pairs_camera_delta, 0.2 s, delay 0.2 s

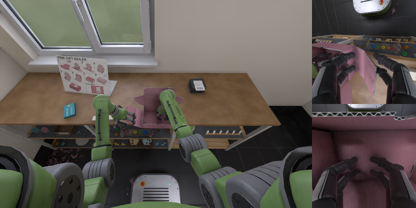R 57 97 897, -4 55 83, -100 -3 -4, 29, tips 19 -22 146, 18 23 146, -18 23 146, -18 -23 147. L -174 113 786, 36 47 80, -93 17 32, 42, tips 18 29 147, 18 -29 147, -18 -29 147, -18 31 147. Base. Head 0 54. Camera 1604, 0 -58 -81

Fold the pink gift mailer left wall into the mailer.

R: position x=+1 y=+7 z=+6 rotation rx=+0.2 ry=-0.6 rz=+0.4 grip=+7 thumb thumb_x=-1 thumb_y=-6 thumb_z=+3 index index_x=+0 index_y=+0 index_z=+0 middle middle_x=+0 middle_y=+0 middle_z=-1 ring ring_x=+0 ring_y=+0 ring_z=+0 | L: position x=+74 y=-21 z=-29 rotation rx=-0.2 ry=-2.2 rz=+1.4 grip=-1 thumb thumb_x=+0 thumb_y=+0 thumb_z=-1 index index_x=+0 index_y=+0 index_z=+0 middle middle_x=+0 middle_y=+0 middle_z=+0 ring ring_x=+0 ring_y=-4 ring_z=-1
